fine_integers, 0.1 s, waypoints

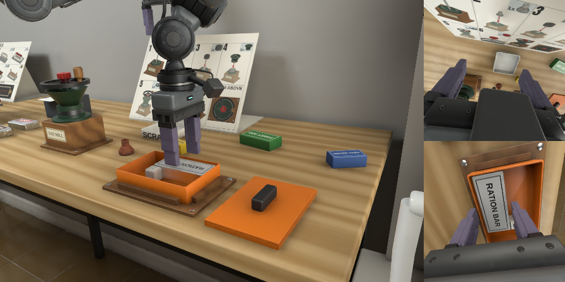R 232 -317 63, 0 0 -100, -100 0 0, 57. L 568 -13 285, 0 0 -100, 0 -100 0, 94. Base. Camera -223 -679 285, 79 51 -33, 53 -85 -5
23216,-31727,6295,22208,-22204,10,5691,56794,-1289,28464,-31412,-1,5,9400,0,0,0

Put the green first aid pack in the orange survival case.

24925,-32104,9495,22077,-22330,-22,7091,56822,-1329,28496,-31416,-1,0,9400,-22,0,0
